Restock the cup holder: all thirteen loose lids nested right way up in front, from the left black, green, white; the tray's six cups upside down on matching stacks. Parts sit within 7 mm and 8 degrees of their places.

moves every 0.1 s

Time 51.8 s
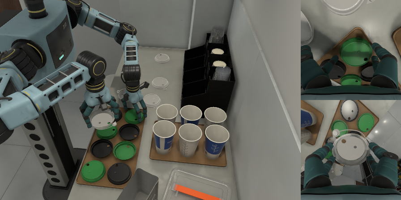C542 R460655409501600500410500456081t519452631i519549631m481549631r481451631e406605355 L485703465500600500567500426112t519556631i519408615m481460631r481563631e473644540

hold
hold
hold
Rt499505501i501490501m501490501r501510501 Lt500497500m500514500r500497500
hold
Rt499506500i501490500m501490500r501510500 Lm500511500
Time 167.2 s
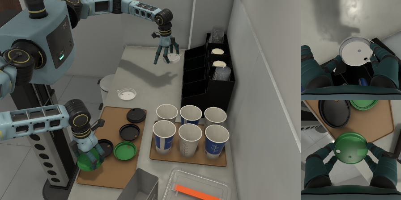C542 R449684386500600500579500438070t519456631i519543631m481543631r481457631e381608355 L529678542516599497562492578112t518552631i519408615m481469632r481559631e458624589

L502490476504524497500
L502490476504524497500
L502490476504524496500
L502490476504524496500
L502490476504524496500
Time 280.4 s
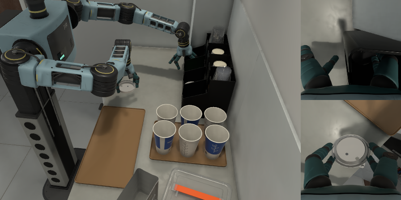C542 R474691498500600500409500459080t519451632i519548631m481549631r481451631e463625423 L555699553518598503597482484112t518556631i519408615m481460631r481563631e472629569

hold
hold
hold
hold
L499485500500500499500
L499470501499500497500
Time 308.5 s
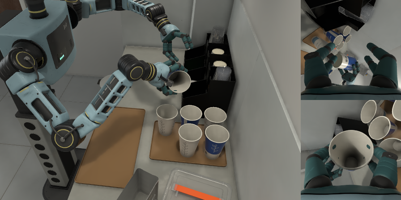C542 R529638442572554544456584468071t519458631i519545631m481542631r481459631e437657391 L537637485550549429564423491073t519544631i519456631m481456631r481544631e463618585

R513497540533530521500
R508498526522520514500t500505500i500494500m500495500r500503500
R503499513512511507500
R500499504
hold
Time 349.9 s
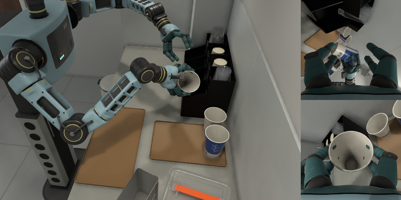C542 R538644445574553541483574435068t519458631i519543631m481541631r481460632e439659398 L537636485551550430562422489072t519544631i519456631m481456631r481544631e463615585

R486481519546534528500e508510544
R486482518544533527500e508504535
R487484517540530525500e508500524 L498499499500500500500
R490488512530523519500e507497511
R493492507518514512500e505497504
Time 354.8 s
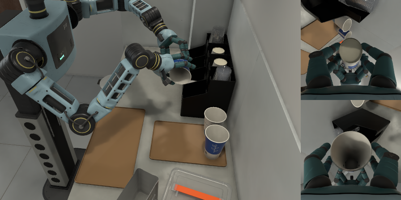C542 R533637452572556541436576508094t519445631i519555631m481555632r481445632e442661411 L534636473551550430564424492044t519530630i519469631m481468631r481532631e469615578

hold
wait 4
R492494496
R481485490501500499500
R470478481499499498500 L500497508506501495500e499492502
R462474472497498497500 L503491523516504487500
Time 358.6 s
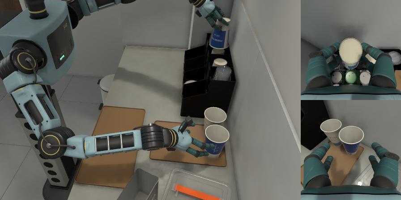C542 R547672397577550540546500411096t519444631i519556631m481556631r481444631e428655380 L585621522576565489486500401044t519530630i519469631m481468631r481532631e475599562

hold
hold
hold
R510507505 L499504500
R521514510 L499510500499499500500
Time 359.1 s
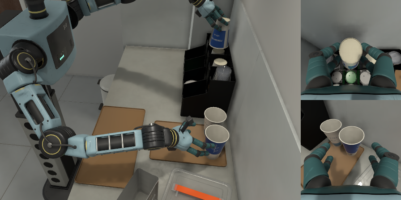C542 R548673398577550540546500411096t519444631i519556631m481556631r481444631e429655381 L585621522576565489486500401044t519530630i519469631m481468631r481532631e475599562

R529519515 L499520500
R532520517 L499529501
R531520517 L499536501
R529519517 L499540500
R523516515 L499544500
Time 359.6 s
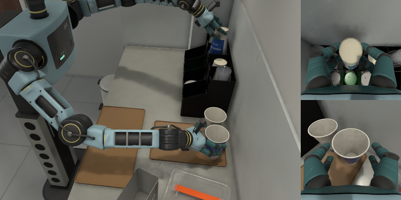C542 R560681404576550541546501411096t519444631i519556631m481556631r481444631e441652391 L586632522576564490487500401044t519530630i519469631m481468631r481532631e475603564

R517512512 L500546500
R510507507 L500541500
L499532500
L498520500
hold
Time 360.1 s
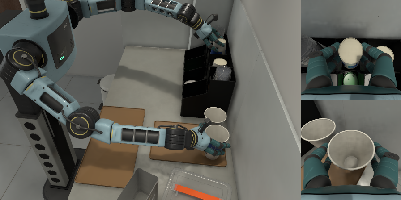C542 R565684407577550540546500411096t519444631i519556631m481556631r481444631e447649396 L586648522576565489487499401045t519530631i519469631m481467631r481532631e476609564

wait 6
R497499500
hold
hold
hold
Rt500506500i500494500m500495500r500506500 Lt500498500i500504499m500505499r500495499
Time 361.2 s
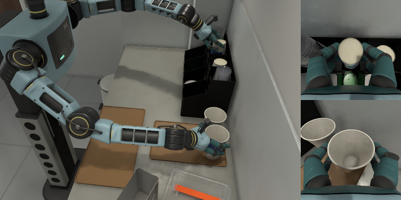C542 R565684407577550540546500411096t519444631i519556631m481556631r481444631e447649396 L586649522576565489487500401046t519531631i519468631m481466631r481533631e476610564

Rt500512500i500488500m500489500r500512500 Lt500499500i500501500m500502500r500498500
Rt500512500i500488500m500489500r500512500 Lt500501500i500499500m500499500r500501500
Rt500512500i500488500m500489500r500512500 Lt500503500i500497500m500497500r500503500
Rt500498500i500501500m500490500r500505500 Lt500505500i500495500m500495500r500505500
Rm500501500r500505500 Lt500513500i500488500m500488500r500512500
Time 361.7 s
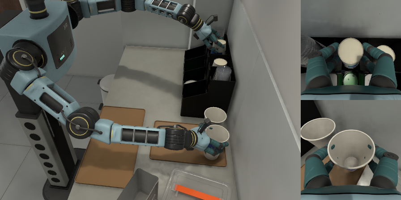C542 R565684406577550540546500411077t519454631i519547631m481544631r481457631e447649396 L586649522576565489487500401053t519534631i519465631m481463631r481536631e476610564

Rt500504500i500495500m500498500 Lt500510500i500490500m500492500r500509500
Rt500506500i500493500m500496500r500506500 Li500494500
hold
Rm500495500 Lm500495499
hold
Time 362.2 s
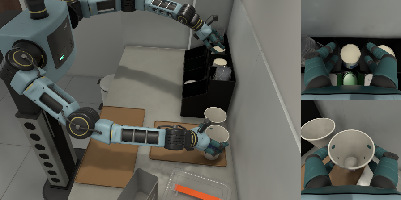C542 R565684406577550540546500411074t519456631i519546631m481543631r481459631e447649396 L586649522576565489487499401071t519544631i519456631m481459631r481544631e476610564

Lm500494499
L498500501
Lm500494500
L497497501m500493500
L491485502
L482472504m500493499
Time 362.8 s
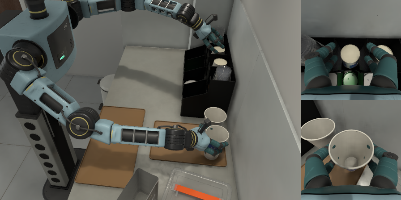C542 R565684406577550540546501411072t519456631i519545631m481542631r481460631e447649396 L585647522576565489487500401071t519544631i519456631m481455631r481544631e476609565

L462469507m500493499
R497497501 L442474507m500501500
R497490501 L431481502495498500500
R497479501 L430486493488496502500m500504500e470494541
R498463500 L440492480473492506500m500503500
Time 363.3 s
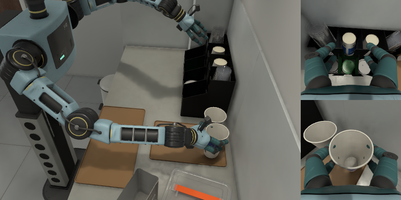C542 R565681407577550540546500411072t519457631i519545631m481542631r481460631e446649395 L563637523576563487489492401071t519544631i519456631m481455631r481544631e466605581

R499448500500500499500e500491491 L452495468459488511500
R497435502 L462498459449486516500
R494430507502501501500 L467499454445484520500
R487436516513508507500 L469499451445484524500
R480448526525517514500 L470499449446485527500
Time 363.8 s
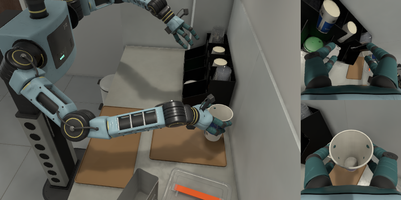C542 R564658409577550540544504410071t519457631i519544631m481542631r481460631e446645390 L549637508568562461514437424071t519544631i519456631m481456631r481544631e461608587

R472462537537525521500e493511501 L470498449447486530500
R467472545543529525500e492518508 L471499449449487533500
R463477550547531527500e493522515 L474499454455489532500
R462479551548532528500e495522521 L477499461462492529500
R461481552548533528500e497522527 L484499473475495521500
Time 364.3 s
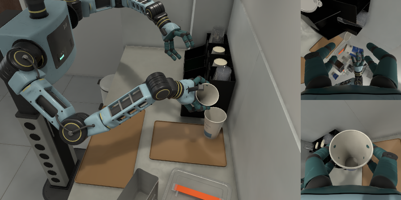C542 R550645428575553540493566426071t519457631i519544631m481542631r481460631e442652392 L538637487552552432558420484071t519544631i519456631m481456631r481544631e463614586

R462481552547534528500e500521533
R462481552547534528500e502520539
R462482551546533528500e503517544
R466483545541530525500e503513542 L498499500499500500500
R472486538534525521500e503506528
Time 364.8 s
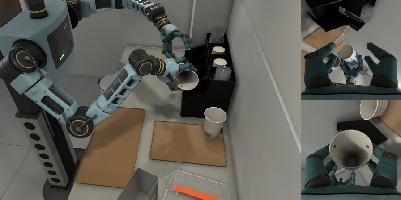C542 R537639446574555540447583484070t519457631i519544631m481541631r481461631e442660406 L537637485549550429564424491071t519544631i519456631m481456631r481544631e463615585

R481491525523516514500e503501514
R489496513512509508500
R495498504
hold
hold
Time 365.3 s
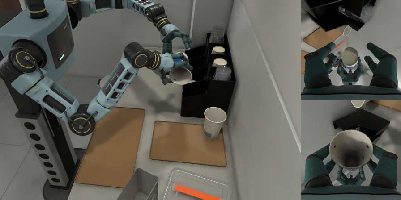C542 R532637452573556540436577508070t519457631i519544631m481541631r481461631e442660410 L537637485550550429564424491071t519544631i519456631m481456631r481544631e463615585

R499499500500499500500
hold
hold
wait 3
R499500499 L499499498
R499501499
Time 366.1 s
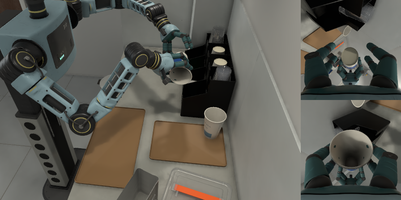C542 R533637452572556540436577508070t519457631i519544631m481541631r481461631e443660410 L537637485550550429564424491071t519544631i519456631m481456631r481544631e463615585

hold
hold
hold
hold
L494500489500499500500
L491500479500497500500
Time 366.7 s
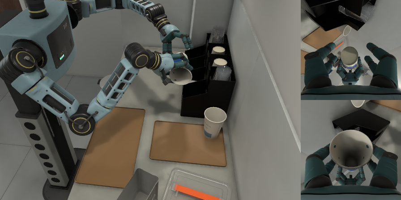C542 R533637452572556540436577508070t519457631i519544631m481541631r481461631e442660410 L537637484550550429564424491071t519544631i519456631m481456631r481544631e463615585

L490500473
L492500473501498500500
L494500475
L496499479e511498485
L497499485e508497489
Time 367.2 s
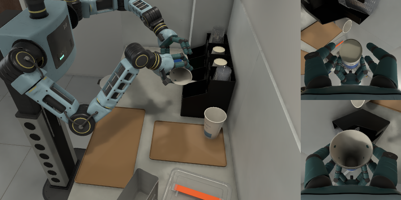C542 R533637452572556540436577508070t519457631i519544631m481541631r481461631e442660410 L534637473551550431564424492071t519544631i519456631m481456631r481544631e468615579

hold
hold
hold
hold
Lt500487500i500512500m500513500r500488500
hold
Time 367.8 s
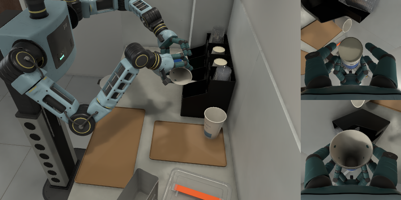C542 R533637452572556540436577508070t519457631i519544631m481541631r481461631e442660410 L534637472551550431564424492066t519541631i519459631m481459631r481542631e469615578

Lt500488500i500512500m500512500r500488500
Li500505500m500505500r500494500
Lt500501500i500501500m500499500r500495500
Lt500497499i500505499m500505499r500496499
Li500506499m500506499r500495499
Lr500496499
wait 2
Ri500499500m500499500r500501500
Rt500499500i500501500m500501500r500499500
Rt500497500i500503500m500503500r500497500
Rt500495500i500505500m500505500r500495500
Rt500490500i500510500m500511500r500487500
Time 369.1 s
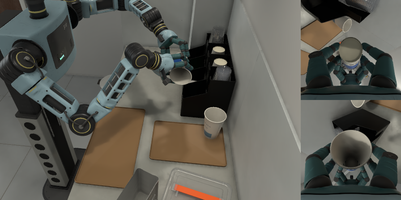C542 R533637452572556540436577508074t519455631i519545631m481543631r481459631e442660410 L534637472551550430564424492046t519531630i519468631m481467631r481532631e469615578

Rt500489500i500511500m500513500r500485500
hold
hold
hold
hold
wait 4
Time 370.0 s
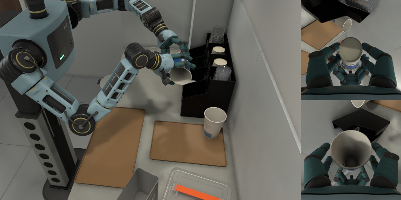C542 R533637452572556540436577508095t519444631i519556631m481556632r481444631e442660410 L534637472551550430564424492046t519531630i519469631m481468631r481532631e469615578

R491493495
R479484488501500500500
R469478480498498498500 L500496508505501495500
R465478472493495495500 L502491523515504487500
R476493470482487489500 L506485541527507479500
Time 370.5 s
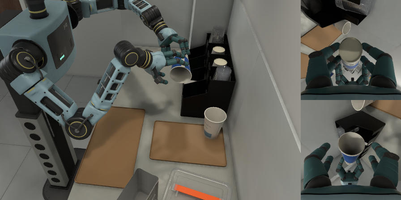C542 R525632447573555540438578505095t519444631i519556631m481556632r481444631e441661406 L534636475553551432560421487046t519531630i519469631m481468631r481532631e468614579

R498517471469479481500e480502465 L509480557538511474500
R519539474458471476500e477501463 L512477567545514472500
R531553476451468473500 L514475572550516472500
R536558476449467472500 L514475572553517474500
R537560476447467471500 L515475572555518477500
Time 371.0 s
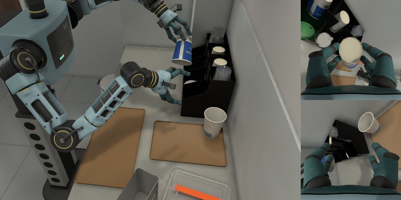C542 R533647436576554537478574437096t519444631i519556631m481556632r481444631e433660391 L540627504566563459518434427046t519531630i519469631m481468631r481532631e461605587

R536560475447467471500 L520477566554518481500
R536560474446467471500 L530479558550517485500e501482495
R534556476449470474500 L545484543542515489500
R530550478455474477500 L560490526530510492500
R522537483466481483500 L571495512520507493500
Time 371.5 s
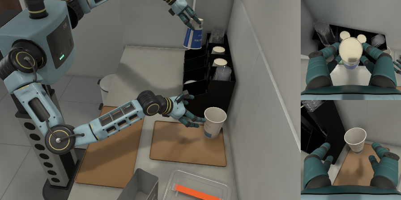C542 R546668428579551534527520406096t519444631i519556631m481556632r481444631e432655384 L554621523571568482493482402046t519531630i519469631m481468631r481532631e462599585

R513522489480489490500 L576499502514505494500
L572500498511504494500
L562500496509502494500
L545500497506501495500
L525499498
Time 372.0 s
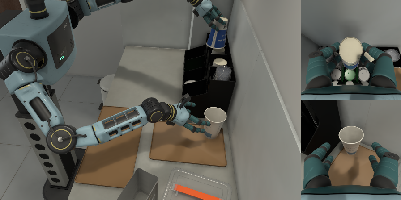C542 R550674425580550533537501407096t519444631i519556631m481556632r481444631e432654383 L583621523574566489486499401046t519531630i519469631m481468631r481532631e474599565

hold
L503500499501500498500
L500500500
hold
hold
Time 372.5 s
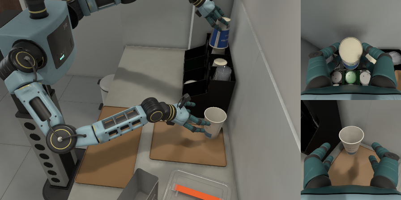C542 R549674425580550533537501407096t519444631i519556631m481556632r481444631e432654383 L585621522576565489486500401046t519531630i519469631m481468631r481532631e475599562

hold
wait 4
L498499501
R499499501
hold
hold
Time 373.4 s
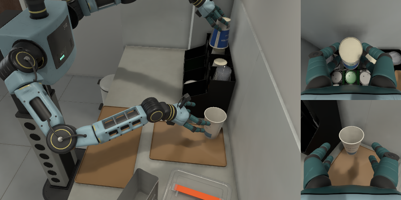C542 R550674425580550533537501407096t519444631i519556631m481556632r481444631e433654383 L585621523576564489486500401046t519531630i519469631m481468631r481532631e475599562

hold
R510506505499499500500 L498503500
R522514510 L498509500
R531519513 L499519500
R534521515 L499529501
R533520515499500499500 L499536501
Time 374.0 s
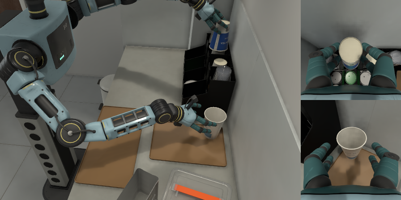C542 R557678428580550533538501408096t519444631i519556631m481556632r481444631e440653390 L585624522576564489486500401046t519531630i519469631m481468631r481532631e475601563

R530519514 L499541500
R525516512 L499544499
R519512509 L499545499
R511507506 L499541499
L498533500
